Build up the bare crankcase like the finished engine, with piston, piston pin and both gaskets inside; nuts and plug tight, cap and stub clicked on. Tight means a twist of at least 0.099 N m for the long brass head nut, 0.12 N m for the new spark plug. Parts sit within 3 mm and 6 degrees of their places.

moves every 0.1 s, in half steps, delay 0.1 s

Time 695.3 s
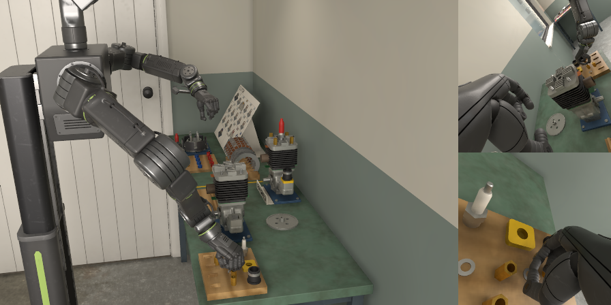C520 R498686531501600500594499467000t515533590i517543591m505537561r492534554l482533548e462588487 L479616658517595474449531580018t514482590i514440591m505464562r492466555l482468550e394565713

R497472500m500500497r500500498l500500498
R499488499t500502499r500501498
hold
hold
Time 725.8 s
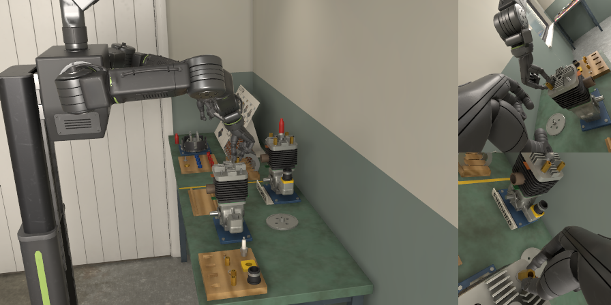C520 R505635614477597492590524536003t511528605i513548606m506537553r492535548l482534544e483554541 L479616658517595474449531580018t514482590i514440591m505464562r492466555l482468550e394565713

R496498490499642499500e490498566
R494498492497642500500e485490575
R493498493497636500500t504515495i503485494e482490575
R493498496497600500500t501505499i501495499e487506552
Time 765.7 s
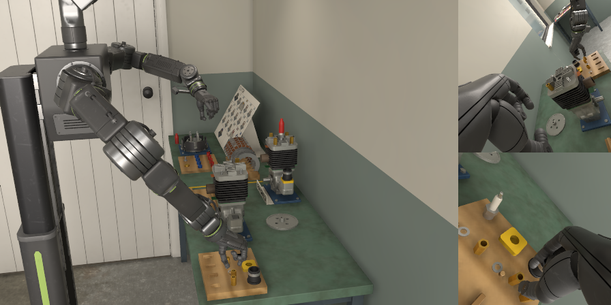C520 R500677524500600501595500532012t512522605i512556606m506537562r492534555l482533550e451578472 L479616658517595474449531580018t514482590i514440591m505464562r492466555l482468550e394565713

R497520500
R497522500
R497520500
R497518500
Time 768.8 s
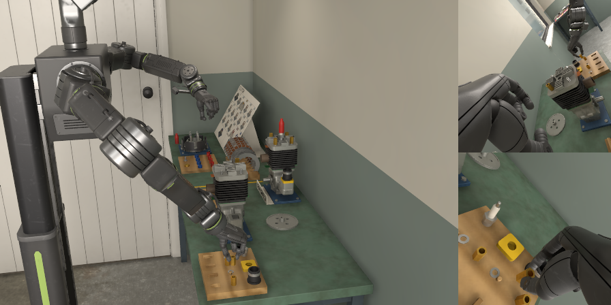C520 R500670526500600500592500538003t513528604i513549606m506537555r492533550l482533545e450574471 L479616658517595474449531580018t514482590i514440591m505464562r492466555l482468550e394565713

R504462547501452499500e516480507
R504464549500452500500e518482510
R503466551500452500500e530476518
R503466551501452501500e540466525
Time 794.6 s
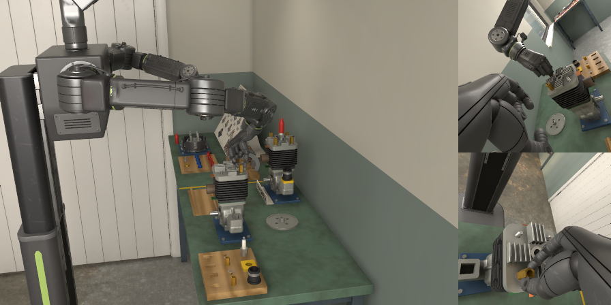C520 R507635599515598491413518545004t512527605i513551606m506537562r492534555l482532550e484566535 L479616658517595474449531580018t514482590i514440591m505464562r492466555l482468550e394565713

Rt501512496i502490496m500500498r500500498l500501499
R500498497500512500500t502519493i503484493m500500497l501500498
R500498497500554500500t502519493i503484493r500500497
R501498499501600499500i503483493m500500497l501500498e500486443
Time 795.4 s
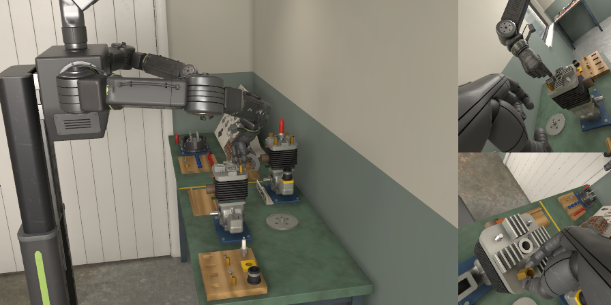C520 R507635599505598482470519594001t510529604i517549605m506537557r492534551l483533546e483558523 L479616658517595474449531580018t514482590i514440591m505464562r492466555l482468550e394565713

R501498499504628499500e490392527
R500498497504612499500t507517493m500500498r499501498l500501498e487394552
R499498496503606500500e492436540
R499498496501614501500e501508499
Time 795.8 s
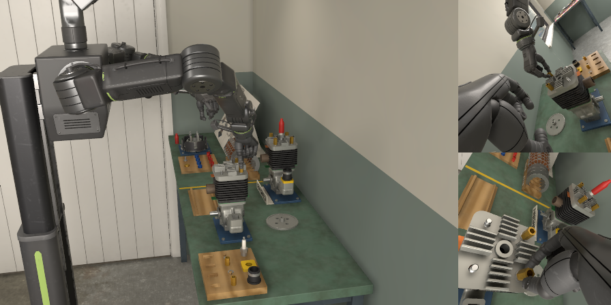C520 R508635598493599485542517589001t511529604i517549605m506537554r492534549l482533544e481542529 L479616658517595474449531580018t514482590i514440591m505464562r492466555l482468550e394565713

R499498496501628499500t508518493m500501498r500501499l500501499e508548483
R501498493501640496500
R500496494501646496500
R499498496500648497500e507528564
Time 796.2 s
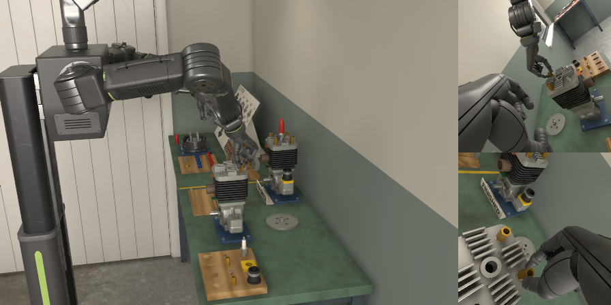C520 R508635598484599495592517536002t513529604i517549605m506538552r492535548l482535543e483549529 L479616658517595474449531580018t514482590i514440591m505464562r492466555l482468550e394565713

R497498497500648497500e503516579
R497498497497646497500e497504591
R497498497497638497500t505514495i499486494r500501499e492496596
R497498497497602500500t502505499i499496499r500501500e490492572
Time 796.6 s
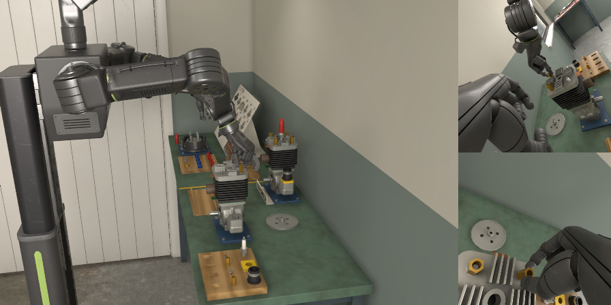C520 R507635598487599508587516453002t512528604i516548605m506538552r492535548l482535543e483550542 L479616658517595474449531580018t514482590i514440591m505464562r492466555l482468550e394565713

R499496499499556501500t501500500i501501500r500499500
R499488499499506501500t500499500i502501500r500499500
R500480497500466503500t501499500i501502500
R500482497503426506500t501498500i501502500e501476459
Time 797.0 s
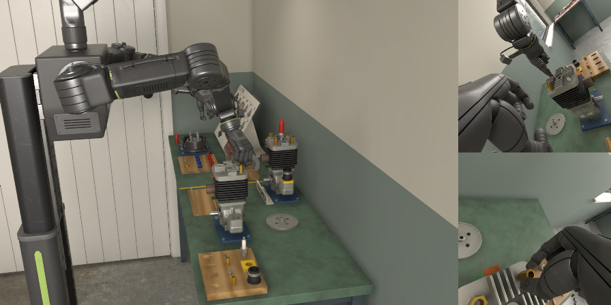C520 R508634598490599511569515429006t512526605i516550605m506538552r492535547l482535543e482548546 L479616658517595474449531580018t514482590i514440591m505464562r492466555l482468550e394565713

R500490497507396510500t500496500i500505500m500500502r500500501l500500501e506492435
R500496500506378508500i499505500m500499505r500499503l501498502e507508422
R499498501503372506500i498504500m500500506l500499504
R500498503501370501500i497502500m500500505r500499505l500499503e501508436
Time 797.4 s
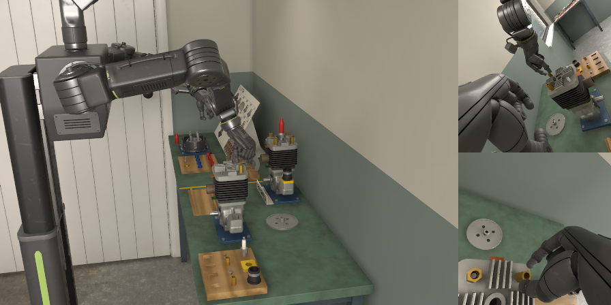C520 R508633598480598504596520481011t513523605i515555605m506537555r492534549l482533544e483547534 L479616658517595474449531580018t514482590i514440591m505464562r492466555l482468550e394565713

R497500503500368500500m500500505r500500504
R496500501500368500500l500500503e497500458
R496498501500368500500r500500503
R497498500503370500500r500500502
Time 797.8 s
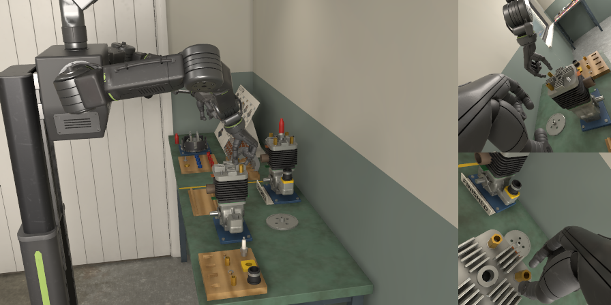C520 R508633598482598488581521555012t513522605i513556605m506537561r492534553l482533548e482547526 L479616658517595474449531580018t514482590i514440591m505464562r492466555l482468550e394565713

R496498501503370500500m499500501l500500501
R496498501503370500500l501500501
R494498500503370500500
R494500497507368501500
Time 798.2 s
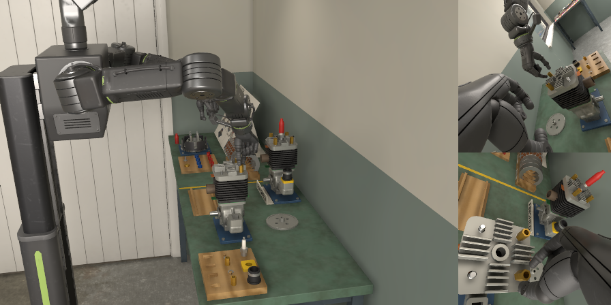C520 R508633599496598479519521596012t513522605i513556605m505537562r492534555l482533549e483556521 L479616658517595474449531580018t514482590i514440591m505464562r492466555l482468550e394565713

R494500494511368503500e504574521
R494506494511368506500e504556547
R493510496507372504500t500504500i500497500e506536571
R494512497504388501500t500506500i500495500e504520575
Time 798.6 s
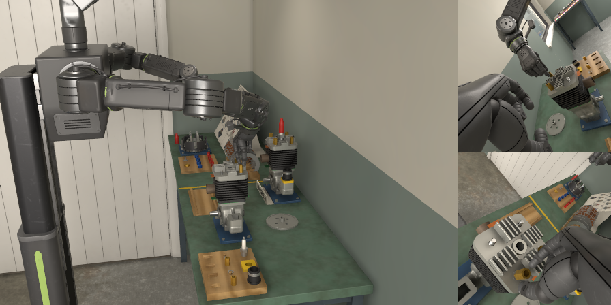C520 R507633598508599486445516582012t512522605i513556605m505537562r492534555l483533550e483566527 L479616658517595474449531580018t514482590i514440591m505464562r492466555l482468550e394565713

R494510497501412499500i500495500e502504564
R496506496500446500500t500506500i500495500e500496545
Rt500502500i500495500
R499500496500492500500t500500499i500494500
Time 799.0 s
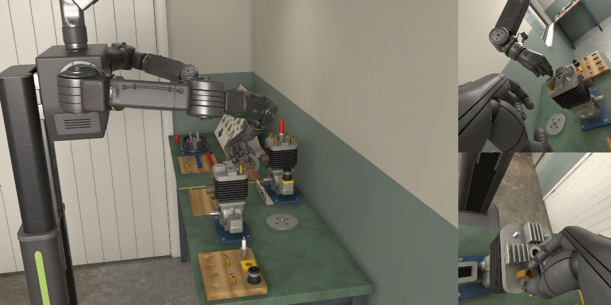C520 R507635599512599492413515547005t513527605i513551606m505537562r492534555l483533550e484566535 L479616658517595474449531580018t514482590i514440591m505464562r492466555l482468550e394565713

Rt500506498i501495498
Rt501514495i502489495m500499498r500500498l500500499
R500500497499508499500t502520493i503483492m501500497l500500498
R500498497499548499500t502520493r500500497
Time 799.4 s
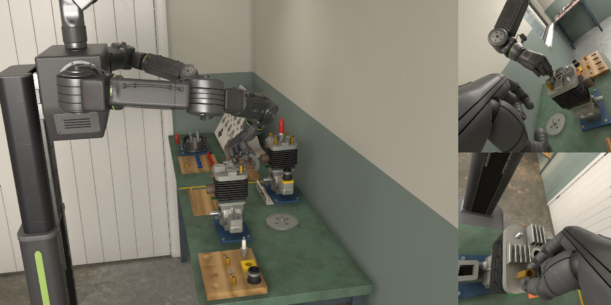C520 R507635598513599493412515546003t513528604i513549605m505537561r492534554l482533549e484566535 L479616658517595474449531580018t514482590i514440591m505464562r492466555l482468550e394565713

R501498499500596500500t502519493m500500497l500500498e498486439
R501498499501630499500i503483493m500500497r500500498l500500498
R501498499503642500500r500500498e494450432 Le503500500
R503498500503642500500m500500497r500500498l500500498
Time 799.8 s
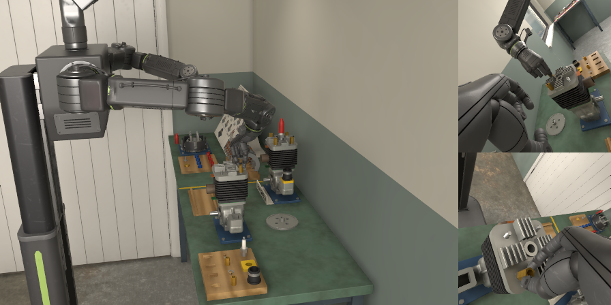C520 R507635598508599486449516585002t512529604i513549605m505537558r492534552l482533547e483562524 L479616658517595474449531580018t514482590i514440591m505464562r492466555l482468550e394565713

R503498500504636499500e493402493
R501498499504616499500m500500498r500500498l500501498
R500498497504592499500m500500498r500500498e487390561
R500498497503576500500
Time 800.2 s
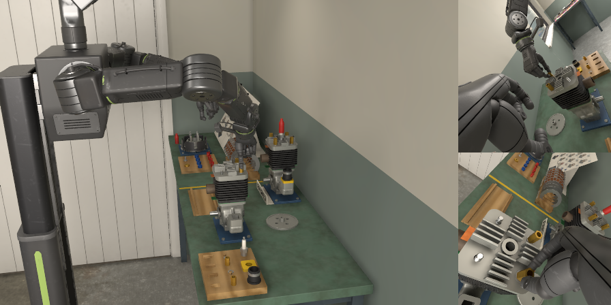C520 R508635598497599486522514596002t512529604i513549605m505537555r492534550l482534545e482545526 L479616658517595474449531580018t514482590i514440591m505464562r492466555l482468550e394565713

R500498497501568501500e482422578
R496500496500578503500m500501498r499501499l500501499e496484521
R497500497500604500500e515560456
R501498496503628497500e524608436
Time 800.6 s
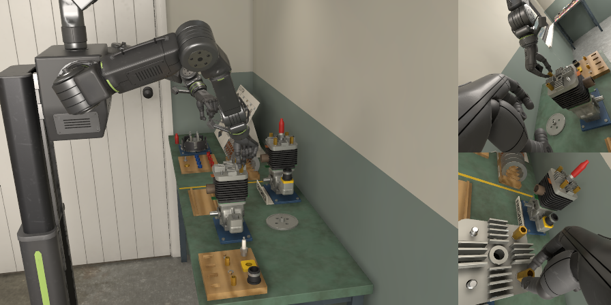C520 R507635599490599489561515578002t510529604i513549605m506538553r492534548l482535544e480538532 L479616658517595474449531580018t514482590i514440591m505464562r492466555l482468550e394565713

R504496493503644494500t507518494r500501499
R503496492501648496500
R500498494500650497500e507536566
R497498494499648499500e500510588
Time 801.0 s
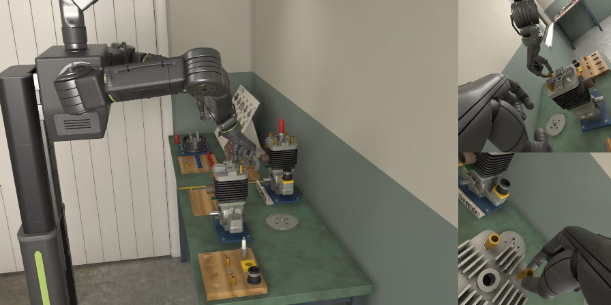C520 R508635598487599500599513507003t512528605i514548605m506538552r492535547l482535543e483551532 L479616658517595474449531580018t514482590i514440591m505464562r492466555l482468550e394565713

R496498496499646499500e490482609
R496498496499626499500t503511497i501491497e483470608
R497498497499584499500t501501500i500499500
R497494497500534500500t501499500i500501500
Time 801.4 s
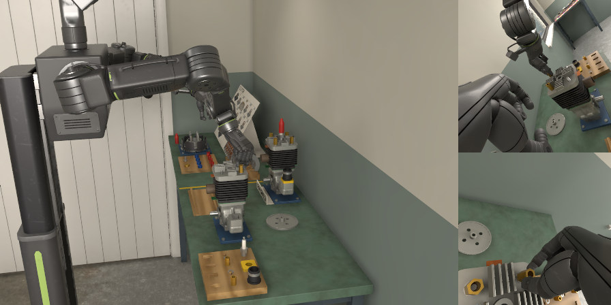C520 R508635598492599509573512433003t511528605i513549605m506538552r492535547l482535543e481548548 L479616658517595474449531580018t514482590i514440591m505464562r492466555l482468550e394565713

R497486497500488500500t501498500i500501500
R499482496501446504500t501498500i500501500e500474475
R500486497503406508500t500497500i500502500e506482441
R500492500506376511500t501496500i500505500m500500502r500500501l500500501e513514405
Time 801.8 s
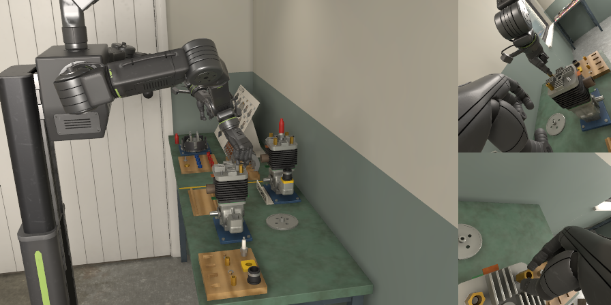C520 R508633598490599508579513440006t512526605i513551605m506538552r492535547l482535543e481544545 L479616658517595474449531580018t514482590i514440591m505464562r492466555l482468550e394565713

R501496501504360507500m500498504r500499505l500498504e511526395
R501498501503354503500m500497505l500499503
R499498501501352501500i499502500m500500505l501498504e497500429
R496500501501354501500m500500505r500500502l501499503
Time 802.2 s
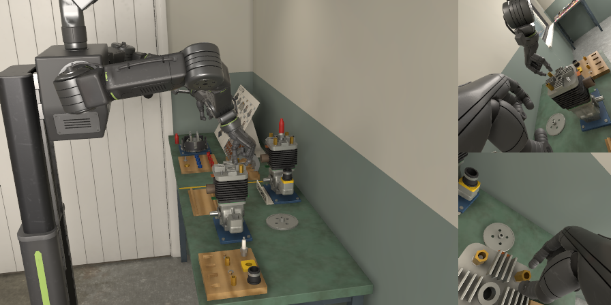C520 R508633598483598497597518517011t512522605i513555605m506536556r492534552l482534546e483547529 L479616658517595474449531580018t514482590i514440591m505464562r492466555l482468550e394565713

R494498503503360500500m500500504r500500502e497516449
R496498501503364500500
R497498500503368500500m500500502r500500502l500500501
R499498499503370500500t500501500l500500501
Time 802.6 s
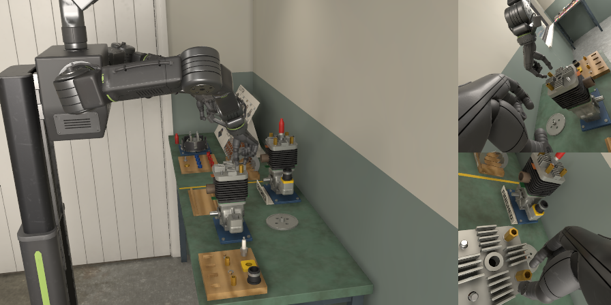C520 R507633598490598484552519583012t512522605i512556605m506536561r492534554l482533549e482550521 L479616658517595474449531580018t514482590i514440591m505464562r492466555l482468550e394565713

R497498500508368500500e504582487
R496500496513360501500r500500501
R493504496513354504500
R493510496508356503500t500503500i500497500e507562569
